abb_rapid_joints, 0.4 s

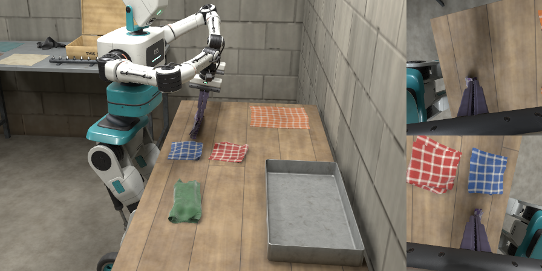R joints 93 26 -88 106 102 -96 -19, 368 -74 115, -15 -3 -99, -97 -18 16, 2. L joints 117 46 -115 124 112 -78 -9, 323 172 114, -15 -3 -99, 97 18 -16, 2. Torso joints 334. Base. Camera 914 -1910 876, -25 88 -41, 96 28 0
T_ROB_R: MoveAbsJ [92.9,25.9,-87.5,106.1,102.0,-95.8,-19.3], vmax, fine, tool0;
T_ROB_R: g_MoveTo 1.8;
T_ROB_L: MoveAbsJ [117.3,46.3,-114.6,124.4,112.4,-77.7,-9.3], vmax, fine, tool0;
T_ROB_L: g_MoveTo 2.2;
Set_torso [334.3];
Set_base [0.0,0.0,0.0];

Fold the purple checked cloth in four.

T_ROB_R: MoveAbsJ [89.5,21.7,-89.5,93.7,101.4,-96.4,-27.6], vmax, fine, tool0;
T_ROB_R: g_MoveTo 3.3;
T_ROB_L: MoveAbsJ [112.2,43.5,-117.2,114.0,113.6,-77.2,-18.0], vmax, fine, tool0;
T_ROB_L: g_MoveTo 0.0;
Set_base [0.1,0.0,0.0];
